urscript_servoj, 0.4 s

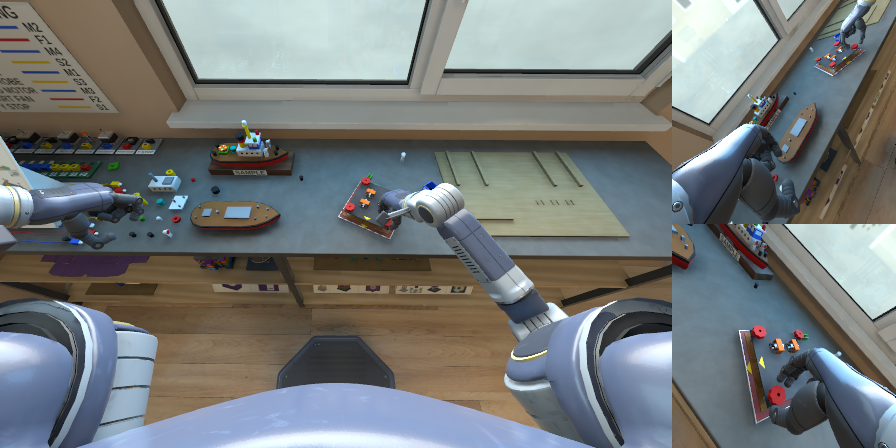R joints 60 39 -85 106 29 -71 19, 482 -153 59, 0 -1 -100, 95 31 0, 33, tips 15 22 125, 24 71 125, 7 71 125, -10 40 63, -21 39 57. L joints 102 64 -59 106 92 -94 -31, 344 420 232, 0 -1 -100, -88 48 0, 21, tips 17 -22 107, 17 -72 108, 6 -43 74, -10 -40 66, -21 -39 60. Torso joints 564. Base. Head 0 57. Camera 101 1 632, 54 0 -84, 0 -100 0
servoj([1.0457, 0.6801, -1.4799, 1.8547, 0.5011, -1.2325, 0.3230]) # right
rq_move(166) # right
set_thumb([0.015, 0.022, 0.125]) # right
set_index([0.024, 0.071, 0.125]) # right
set_middle([0.007, 0.071, 0.125]) # right
set_ring([-0.010, 0.040, 0.063]) # right
set_little([-0.021, 0.039, 0.057]) # right
servoj([1.7819, 1.1144, -1.0289, 1.8522, 1.5977, -1.6366, -0.5406]) # left
rq_move(201) # left
set_thumb([0.017, -0.022, 0.107]) # left
set_index([0.017, -0.072, 0.108]) # left
set_middle([0.006, -0.043, 0.074]) # left
set_ring([-0.010, -0.040, 0.066]) # left
set_little([-0.021, -0.039, 0.060]) # left
set_torso([0.564])
set_base([0.000, 0.000, 0.0000])
set_head([-0.0002, 1.0004])

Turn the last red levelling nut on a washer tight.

servoj([0.9732, 0.9372, -1.4288, 1.5474, 1.3590, -1.1815, -0.7559]) # right
rq_move(167) # right
set_index([0.024, 0.070, 0.125]) # right
set_ring([-0.010, 0.040, 0.066]) # right
set_little([-0.021, 0.039, 0.059]) # right
servoj([1.7814, 1.1153, -1.0282, 1.8515, 1.5982, -1.6370, -0.5405]) # left
rq_move(200) # left
set_middle([0.006, -0.043, 0.075]) # left
set_ring([-0.010, -0.041, 0.067]) # left
set_little([-0.021, -0.038, 0.059]) # left
set_base([0.000, 0.000, -0.0001])
